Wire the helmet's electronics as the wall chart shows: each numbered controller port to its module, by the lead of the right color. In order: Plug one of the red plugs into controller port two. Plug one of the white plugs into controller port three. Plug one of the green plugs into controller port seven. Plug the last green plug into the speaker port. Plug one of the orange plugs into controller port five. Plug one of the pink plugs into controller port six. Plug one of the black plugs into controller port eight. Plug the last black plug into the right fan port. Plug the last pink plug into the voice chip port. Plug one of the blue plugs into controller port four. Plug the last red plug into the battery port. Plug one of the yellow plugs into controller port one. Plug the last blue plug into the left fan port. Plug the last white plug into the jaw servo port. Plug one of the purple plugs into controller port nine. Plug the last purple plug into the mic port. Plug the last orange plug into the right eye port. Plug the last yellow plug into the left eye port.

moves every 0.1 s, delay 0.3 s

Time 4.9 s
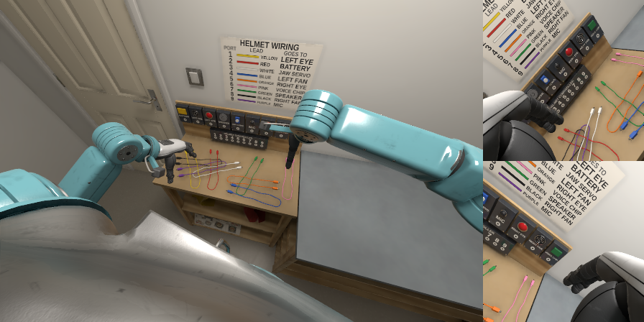C551 R539588332500600500543500590096t515488623i521606624m504606625e591546271 L451607330500600500457500410096t515512623i521394624m504394625e396589260 E526551

hold
B502503501
B506511505
B512521510
B518532515
B522541519
B526548522
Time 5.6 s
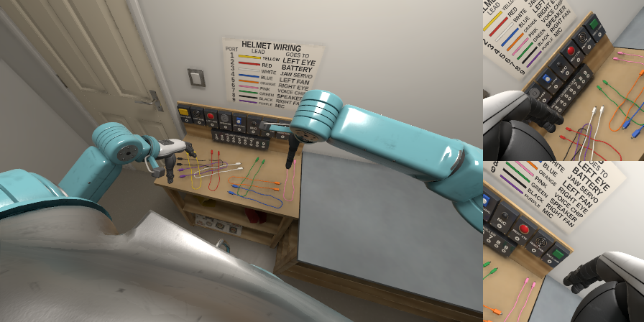C551 R539588333500600500543500590096t515488623i521606624m504606625e590546272 L451606331500600500457500410096t515512623i521394624m504394625e395589261 E526551

B528552525
B530555526
B530555526
B529553525
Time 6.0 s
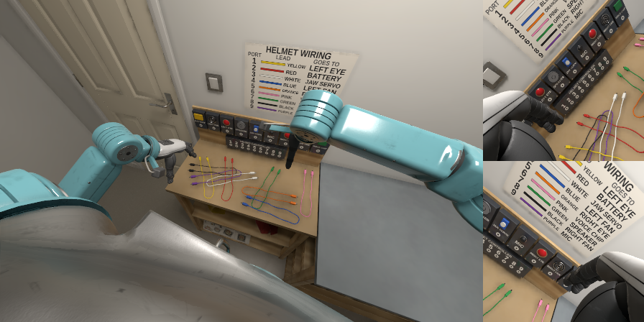C551 R539588333500600500543500590096t515488623i521606624m504606625e591546271 L451607330500600500457500410096t515512623i521394624m504394625e396589261 E526551

B526549523
B523543520
B519535517
B515526513
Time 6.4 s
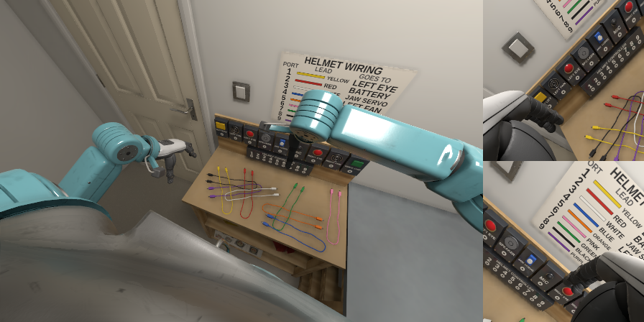C552 R539589332500600500543500590096t515488623i521606624m504606625e591546270 L451607330500600500457500410096t515512623i521394624m504394625e396589260 E526551

B509516507
hold
hold
hold
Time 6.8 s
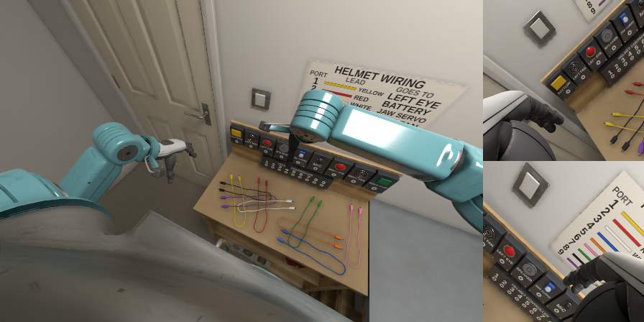C552 R539589332500600500543500590096t515488623i521606624m504606625e591546270 L451607330501600500457500410096t515512623i521394624m504394625e396589260 E526551

hold
hold
hold
hold
